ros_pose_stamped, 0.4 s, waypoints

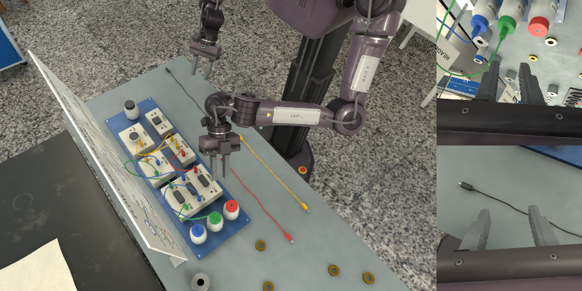R 359 -182 150, 48 25 -84, 46 -89 -1, 46. L 576 234 213, 38 54 -75, -92 31 -24, 24. Base. Camera 833 557 1046, -32 -42 -85, -80 60 1
right_pose: {position: {x: 0.3592, y: -0.1818, z: 0.1502}, orientation: {x: -0.932, y: -0.225, z: -0.275, w: 0.069}}
right_gripper: {position: 0.0465}
left_pose: {position: {x: 0.5763, y: 0.2342, z: 0.2129}, orientation: {x: -0.579, y: 0.735, z: 0.102, w: 0.338}}
left_gripper: {position: 0.0239}
base: {forward: 0.0000, left: 0.0000, turn_left: 0.000}

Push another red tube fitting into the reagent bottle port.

right_pose: {position: {x: 0.3593, y: -0.1815, z: 0.1501}, orientation: {x: -0.932, y: -0.225, z: -0.274, w: 0.069}}
left_pose: {position: {x: 0.5767, y: 0.2461, z: 0.2110}, orientation: {x: -0.444, y: 0.790, z: 0.197, w: 0.373}}
base: {forward: 0.0000, left: 0.0001, turn_left: 0.000}
